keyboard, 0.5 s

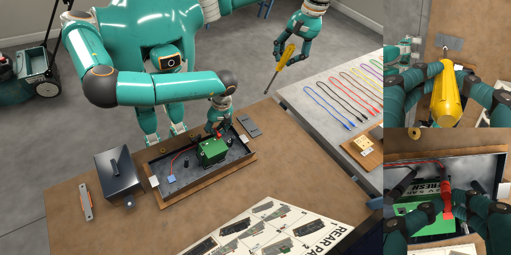R 131 595 384, 8 100 -3, 89 -6 44, 6, tips 0 -11 144, 12 11 146, -12 12 146. L 331 378 534, 0 100 0, 61 0 -79, 13, tips 0 16 145, 12 -12 145, -12 -16 146. Base. Camera 742, 5 83 55, 100 -6 0

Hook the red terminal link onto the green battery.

R> a1 f4 x6 L> x13
